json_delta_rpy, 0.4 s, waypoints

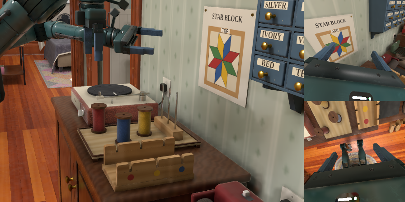R 403 -105 342, 0 0 -100, 0 -100 0, 110. L 626 -14 358, 80 -60 -2, -56 -74 -38, 110. Base. Camera 175 -1074 500, 37 88 -28, 92 -38 4

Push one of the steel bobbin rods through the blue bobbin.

{"right": {"position": {"x": 0.1, "y": 0.1, "z": -0.1}}, "left": {"position": {"x": 2.8, "y": 36.6, "z": -58.3}, "rotation": {"roll": -6.1, "pitch": 18.0, "yaw": 16.0}}, "base": {"forward": -0.2, "left": 0.1, "turn_left": 0.0}}
